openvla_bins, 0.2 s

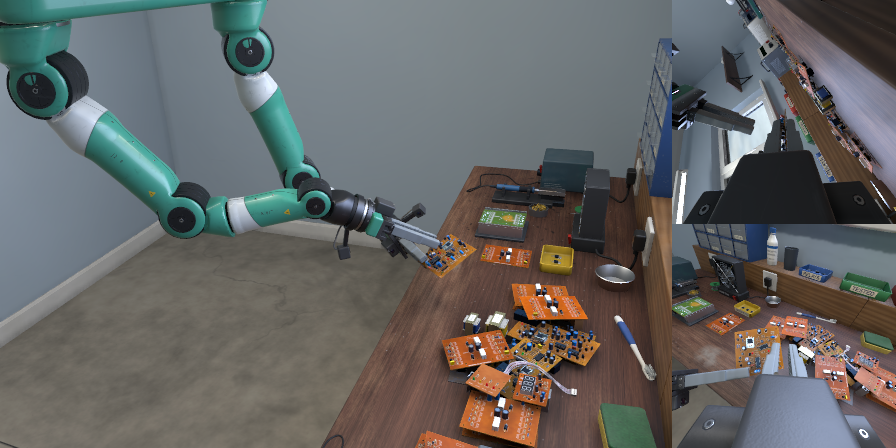R 184 32 1124, 91 33 24, 10 40 -91, 12. L 184 76 1222, 32 35 -88, 54 70 47, 7. Base. Camera 700, -5 -90 -43

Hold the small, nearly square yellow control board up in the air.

125 128 153 126 112 136 38 125 125 134 132 137 127 0 128 128 128
